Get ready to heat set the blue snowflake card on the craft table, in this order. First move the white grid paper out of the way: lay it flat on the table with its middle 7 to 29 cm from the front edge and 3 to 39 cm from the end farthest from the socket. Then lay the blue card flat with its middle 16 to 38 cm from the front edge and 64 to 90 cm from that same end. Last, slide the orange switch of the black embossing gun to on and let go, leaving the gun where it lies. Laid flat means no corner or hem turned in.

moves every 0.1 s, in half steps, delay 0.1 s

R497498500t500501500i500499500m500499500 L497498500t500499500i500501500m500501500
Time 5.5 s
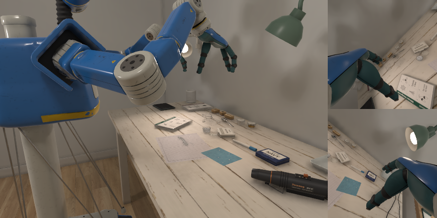C514 R541520451500600500597500526096t515488623i521606624m504606625e483517383 L512529565500600500404500474096t515512623i521394624m504394625e435514616

R497508503t500504501i500498501 L501506490500502500500t500496501i500502501
R499524507t500508502i500495501m500497500 L506518473500508500500t500489503i500507502m500506500
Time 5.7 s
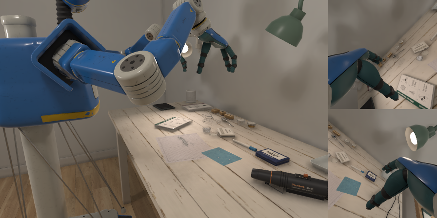C514 R541520451500600500597500526096t515489623i521605625m504606625e483517383 L512529565500600500403500474096t515511623i521395624m504394625e435514616

R502544513499498501500t500506502 L513534453500514500500t500499501i500502501m500503500
R502560518t500502501i500498501m500499500 L518548435500518500500t500501500i500501500
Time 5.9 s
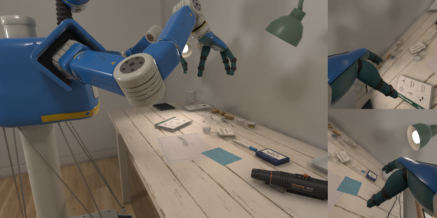C514 R541524452500600500596500526095t515493624i521601625m504604625e483518383 L513532561500600500403500478093t515506625i521399626m504397625e437515615

R504572520500498503500t500501500i500499500 L520556427500522500500t500499500i500501500m500501500
R504580522500498503500t500508501i500494501m500497500 L521560420499524499500t500488503i500507502m500504501
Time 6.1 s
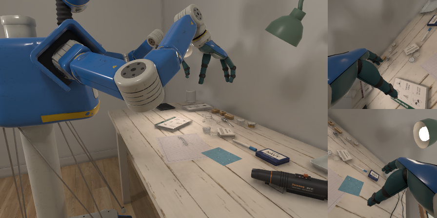C514 R542531454499600499596501527093t515495625i521601626m504604625e483521384 L515538554500600500401500485095t515508624i521399626m504398625e440519612

R504584525499496501500t500502500i500496500m500495500 L520562418499524499500t500497500i500504500m500505500
R504584525499496501500t500501499i500498499m500495500 L518562417500524500500t500496501i500504501m500502500
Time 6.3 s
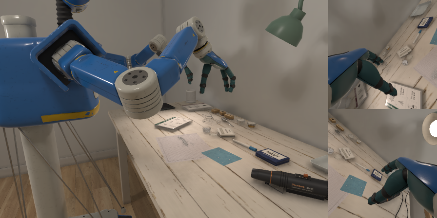C514 R543540457497600499596503528086t515499626i521597626m504602625e482525384 L518545545500600500400500494085t515501626i521402627m504400626e444523608

R503582524t500500499i500498499m500495500 L521560420500522500500t500489501i500508501m500504500
R503584524500498503500t500500499i500500499m500499500 L522560418500524497500t500501499i500496498m500505500
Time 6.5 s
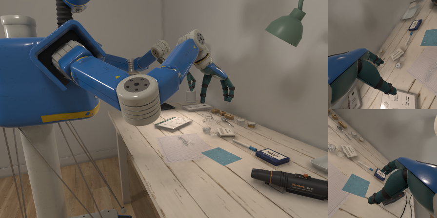C514 R543549459497600499596504529084t515498625i521596626m504599625e482530386 L520552536499600500400499503081t515501626i521407628m504402626e448527604

R503584521500496503500t500509501i500494501m500495500 L521560420500524497500i500499497
R501584520t500504500i500496500m500495500 L520562421499522499500t500505498m500504500
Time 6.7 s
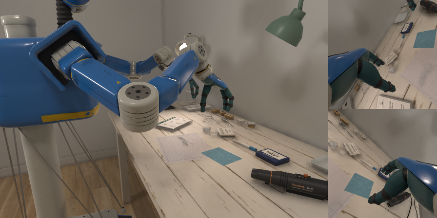C514 R544559462495600499595505530082t515499625i521595625m504597625e481534387 L523559527500600501401500512075t515497626i521409628m504406626e452531599

R501584517500498500500t500503500i500495500m500495500 L517566427499522499500i500502498m500505500e523528456
R502586515499498501500t500501499i500497500m500495500 L516574434499524499500t500497499i500500499m500505500
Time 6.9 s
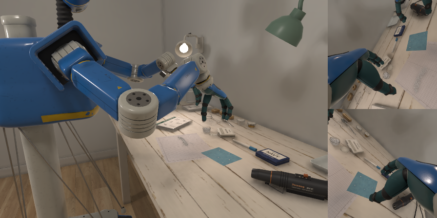C514 R544569464495600499595505531073t515504625i521591626m504593625e480539388 L525566519500600500402500520077t515500625i521409626m504408626e455534593

R501584514499496501500t500502499i500496500m500495500 L514580445499524499500t500497500i500504500m500505500
R501584511499496501500t500503500i500496500m500495500 L510590456500524500500t500496500m500504500
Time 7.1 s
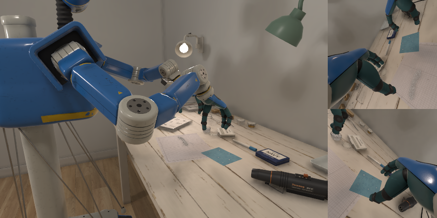C514 R545578465494600498594507532071t515504625i521589626m504591625e479543390 L527575512500600500404500529073t515499624i521410626m504411626e457537589

R499580507t500505500i500496500m500495500 L507594468500522500500t500495500i500504500m500504500
R499572504501498501500t500506500i500497500m500498500 L503590481499520499500i500504500m500504500
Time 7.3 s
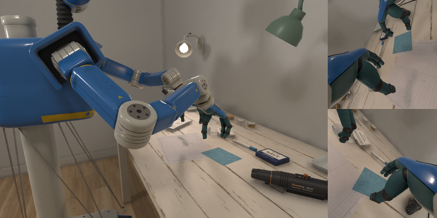C514 R545588466493600497594508533066t515506624i521586625m504587625e477547391 L528585507499600501407499537069t515497625i521413626m504414626e457541585

R497558503t500515499i500491499m500496499 L500576492499518499500t500496500i500504500
R497542503499498501500t500506500i500496500m500497500 L499556499499514499500t500496500
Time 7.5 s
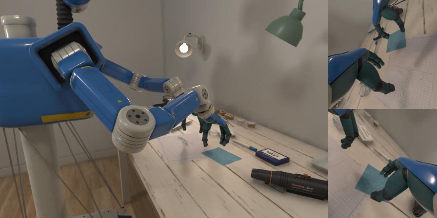C514 R545596466492600498594508534060t515510624i521584625m504586625e475550392 L529595505499600501410499544063t515494624i521415626m504416626e456545583

R497524500t501516498i500489499m500492499 L499532501t500494500i500503500m500503499
Rt500494500i500504500m500499500 Lt500484499i500510499m500506499
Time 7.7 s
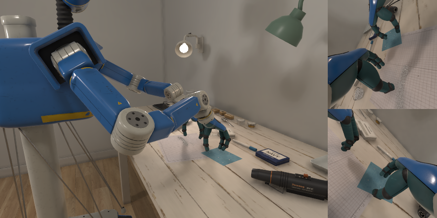C514 R545600466491600497593509535049t516517624i521579625m504583625e475552393 L529601505500600500412499548060t515491625i521417626m504417626e455548582

Lt500495500i500503500m500501500
Rm500503501 Lt500503500i500497500m500497500
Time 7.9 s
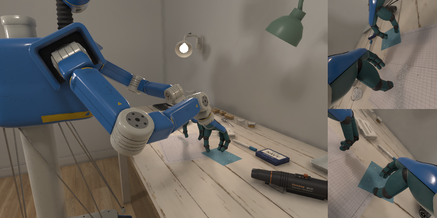C514 R545601466492600497593509535047t516518624i521579625m504581625e474552393 L529601505500600500412500548047t515483624i521422625m504421625e455549582

R499496501
Lm500498500
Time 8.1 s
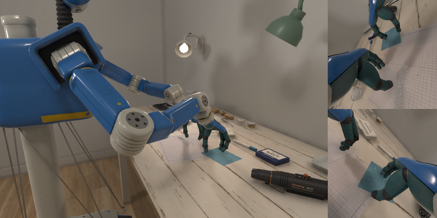C514 R545601466492600497593509535056t515512624i521583625m504583625e474552393 L529601505500600500412500548053t515486624i521419625m504418625e455549582

R497496503
R497494503 L496494502
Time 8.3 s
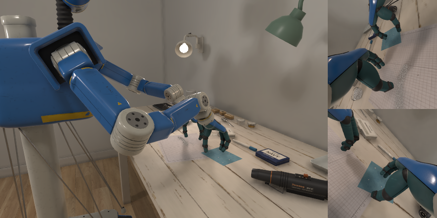C514 R545601466492600497593509535057t515511624i521583625m504583625e474552393 L529601505500600500412500548057t515489624i521417625m504417625e455549582

R497492503
hold
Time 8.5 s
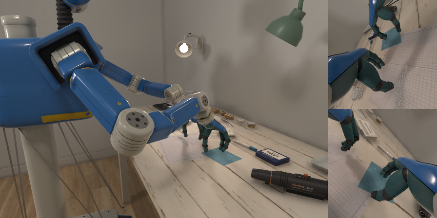C514 R545600467492600497593509535057t515511624i521583625m504583625e474552393 L529601505500600500412500548057t515489624i521417625m504417625e455548582

L497498503500502500500
hold
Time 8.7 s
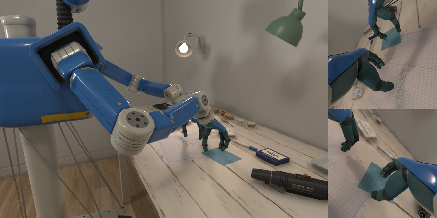C514 R545600467492600497593509535057t515511624i521583625m504583625e475552393 L529601505500600500412500548057t515489624i521417625m504417625e455548582

R497498500
R499502501 L497502500
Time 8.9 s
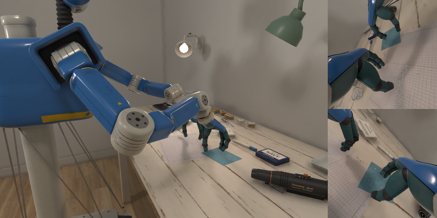C514 R545600467492600497593509535057t515511624i521583625m504583625e475552393 L529601505500600500413500549057t515489624i521417625m504417625e455548582

R497506503 L499506499
R497508503 L497510500
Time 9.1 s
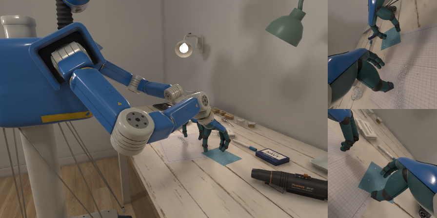C514 R545601467492600497593509535057t515511624i521583625m504583625e475553393 L529602505500600500413500549057t515489624i521417625m504417625e455548582

R499510501 L499510501
R499508501 L499508501
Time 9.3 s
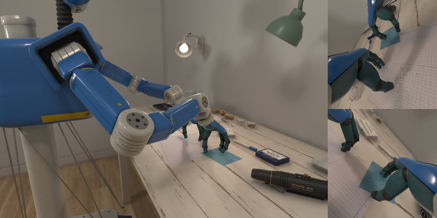C514 R545602467491600497593509535057t515511624i521583625m504583625e474553394 L529603505500600500413500549057t515489624i521417625m504417625e455549582

R499508501 L499508501
R497508500 L497508500e501498499
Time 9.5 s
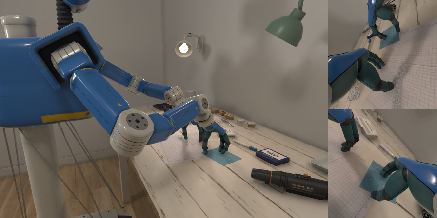C514 R545603467492600497593509535057t515511624i521583625m504583625e474554394 L529604505500600500413500548057t515489624i521417625m504417625e454550581

R499496501 L499496501e501500499
L499496501
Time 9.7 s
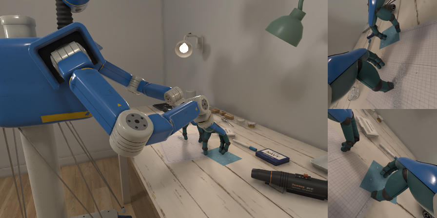C514 R545604467492600497593508535057t515511624i521583625m504583625e474554394 L529604505500600500413500549057t515489624i521418625m504417625e454549581

L497498500
hold
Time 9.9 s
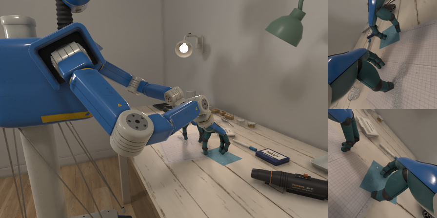C514 R545604467492600497593509535057t515511624i521583625m504583625e474554394 L529604505500600500413500549057t515489624i521417625m504417625e454550581

R497496500
Li501500500
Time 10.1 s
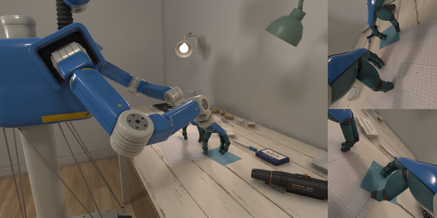C514 R545604467492600497593509535057t515511624i521583625m504583625e474554394 L529604505500600500413500549057t515489624i521417625m504417625e454550581

hold
hold
R497498500 L499498501
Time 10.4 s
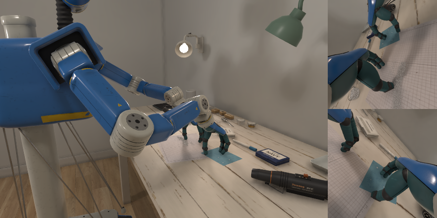C514 R545604467492600497593509535057t515511624i521583625m504583625e474554394 L529604505500600500413500549057t515489624i521417625m504417625e454550581

R497502500 L499502501
R497504500 L493502499
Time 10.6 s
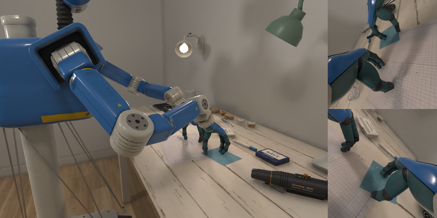C514 R545604467492600497593509535057t515511624i521583625m504583625e474554394 L529604505500600500413500549057t515489624i521417625m504417625e454550581

R497506500 L479504497i500499500
L460504494500498500500m499500501
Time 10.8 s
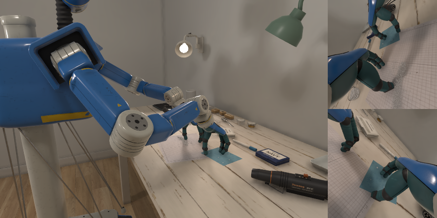C514 R545604467492600497593508535057t515511624i521583625m504583625e474554394 L528605505500600500413500549057t515489624i521417625m504417625e454550581

L440504489500496500500m499500501
R496506502 L423506484501492501500
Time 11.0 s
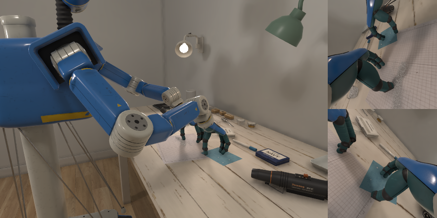C514 R545604467493600497593508535057t515511624i521583625m504582625e474554394 L525605504501600500412501548057t515489624i521417625m504417625e452552582

L408506482501490501500t500501500
Ri500500501 L396506482500490503500
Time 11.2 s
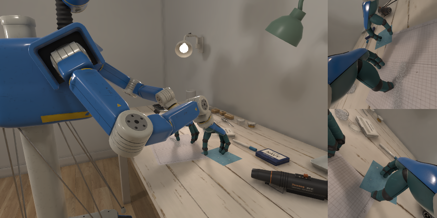C514 R545604467493600497593508535057t515511624i521583625m504582625e474554394 L517604502501600500411501546057t515488624i521417625m503417625e449554584

L390508482500488503500m501500500
Rm500501501 L390506488500488503500t501502500
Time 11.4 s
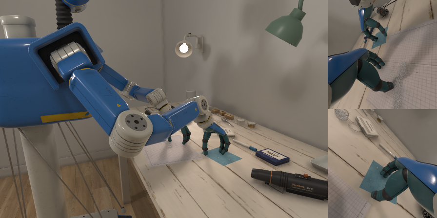C514 R545604467493600497594508535057t515511624i521583625m504583625e474554394 L507604500501600500410501543057t515488624i521417625m503417626e444558585

R497506500i501500500 L390506500500488503500m501501500
L396506520500490503500
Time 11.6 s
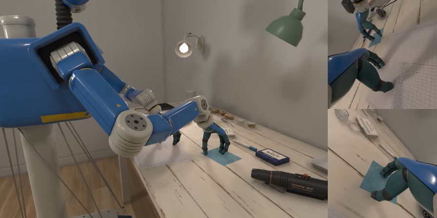C514 R545604467493600497594508535057t515511624i521583626m504583625e474554394 L495605499501600500408501539057t514488624i521417625m504416625e439562585

L408506549501494501500
R497504500m499501500 L423506574
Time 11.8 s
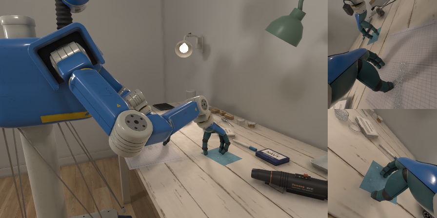C514 R545604467493600497594508535057t515511624i521583626m504583625e474554394 L484605500501600500406501535057t515488624i521417625m504416625e432565588

L443506591t500503500m500501500
Ri500501500m499501500 L455506602
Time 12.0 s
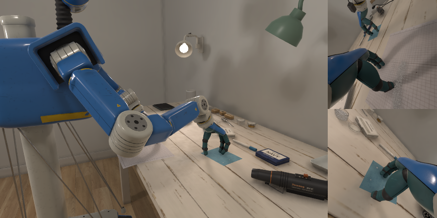C514 R545604467493600497593508535057t515511624i521583625m504583625e474554394 L476605507501600500406501534057t516488624i521417625m504416625e424565595

L459506606m500501500
R497506500 L459506606t498502500
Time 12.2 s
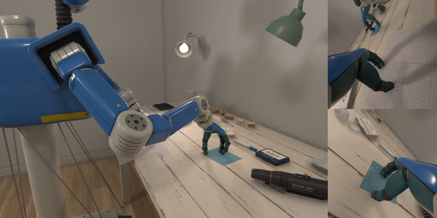C514 R545604467493600497593508535057t515511624i521583625m504583625e474554394 L471605518501600500406501534057t517489624i521417625m504417625e415559604

L460506604
L459506606
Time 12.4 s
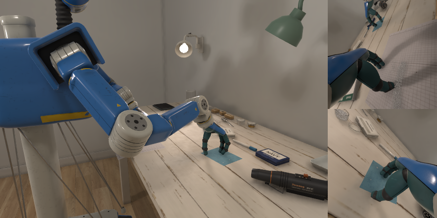C514 R545604467493600497593508535057t515511624i521583625m504583625e474554394 L467605529501600500406501534057t517489624i521417625m505417625e406552612

L460506604i499500500m499501501
L460506604t498502501
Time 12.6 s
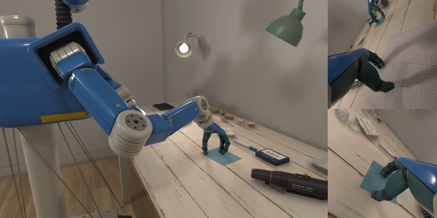C514 R545604467493600497593508535057t515511624i521583625m504583625e474554394 L463605539501600500406501534057t516489624i521417625m505417625e397541619

L460506604
Ri501500500 L460506604t498502500
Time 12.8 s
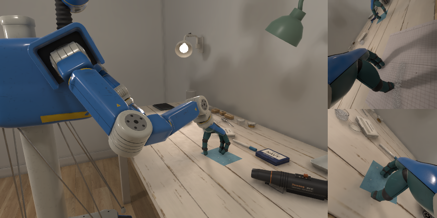C514 R545604467493600497593508535057t515511624i521583625m504583625e474554394 L459605550501600500406501534058t516490624i521417625m504418625e389530623

L460506607
L460506607i501500500m500499500
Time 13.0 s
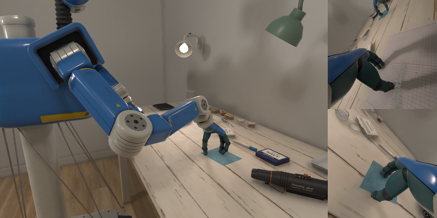C514 R545604467493600497593508535057t515511624i521583625m504583625e474554394 L455604561501600500406501534057t516490625i521417625m504418626e383517625

Rm500501501 L462504605
L460504607t499501500
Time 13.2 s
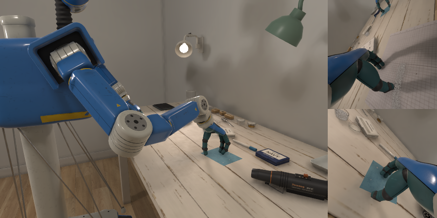C514 R545604467493600497593508535057t515511624i521583625m504583625e474554394 L451605572501600500406501534058t515490624i521417625m504418625e379506624

L460504604m500499500
R497504500m500501501 L489492605501502496500
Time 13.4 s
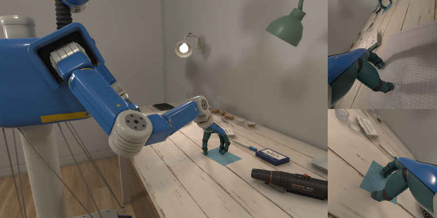C514 R545604467493600497593508535057t515511624i521583625m504583625e474554394 L447605583501600500406501534058t515490624i521417625m504418625e376497623

L518484605502504489500t499501500m500499500
R497506500 L482506604501500499500t500499500
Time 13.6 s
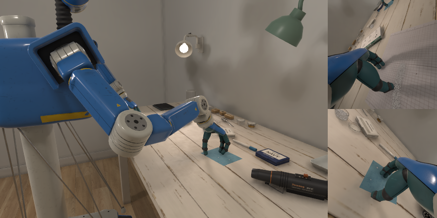C514 R545604467493600497593508535057t515511624i522583625m504583625e474554394 L446604594502600500406502535059t514491624i521417625m504417625e375492622

Ri499500500 L454526609499496507500t501499500
L480522606499496507500t501499500
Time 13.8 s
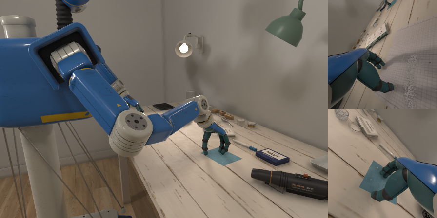C514 R545604467493600497594508535056t515511624i522582625m504582625e474554394 L446604604504600500406503535059t514490624i521417625m504417625e372492621

R499506501 L529516593
Rm500501500 L564510581t494507500i499500500
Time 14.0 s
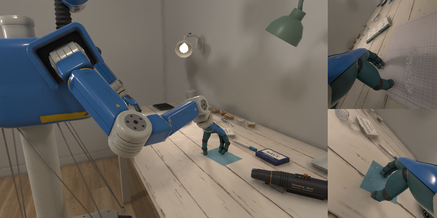C514 R545604466493600497593508535057t515511624i521583625m504584626e474554394 L443605614500600500406500534052t520484624i522417625m504417625e373492621

L574506564t494506500
L568506547t494505500
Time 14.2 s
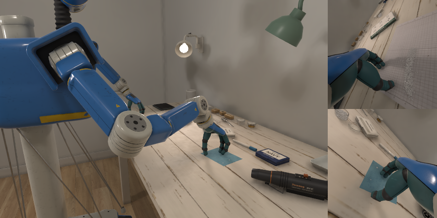C514 R545604466493600497593508535057t515511624i521583625m504583625e474554394 L449605623500600500406500534054t518487624i521420625m504417625e375496622

L551506530i500495500
L535506518t497503500
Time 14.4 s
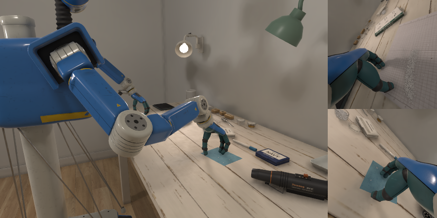C514 R545604467493600497594508535057t515511624i521582625m504583625e474554394 L457605628500600499406500534056t515490624i521420625m504418625e377501624

L519506509t498502500i500494501m500499501
hold
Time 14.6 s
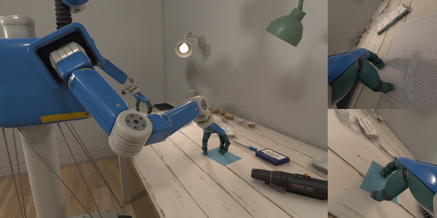C514 R545604467493600497594508535057t515511624i521583625m504583625e474554394 L461605631500600500406500534058t514491624i521419625m504418625e379503624

Ri501501500 L501506499t499500500i500498500m500499501
Rm501501501 L501506499501500501500t502494500i500503500m500501500
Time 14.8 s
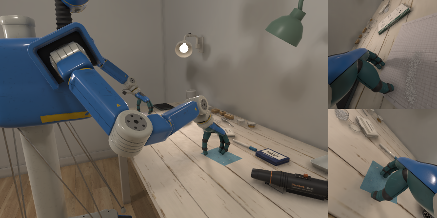C514 R545604467493600497594508535057t515511624i521583625m504583625e474554394 L461605631501600500406501534060t513493624i521417626m504418625e380504624

Lt503489500i500507500m500503500
Lt503485499i500510499m500504499
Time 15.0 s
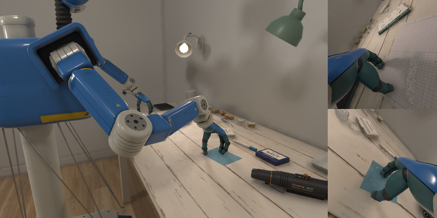C514 R545604467493600497594508535057t515511624i521583625m504583625e474554394 L462605631501600500406501534060t513492624i521417625m504419625e380504624

Lt502491499i499508499
Lt501501500i500503500m500501500
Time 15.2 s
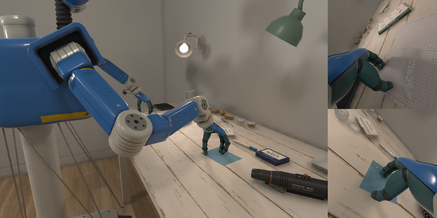C514 R545604467493600497594508534057t515511624i522583625m505583625e474554394 L462604631500600500406500534049t515485624i521420625m504421625e380504625

Rm500502501 Lm500501501
Ri499501501
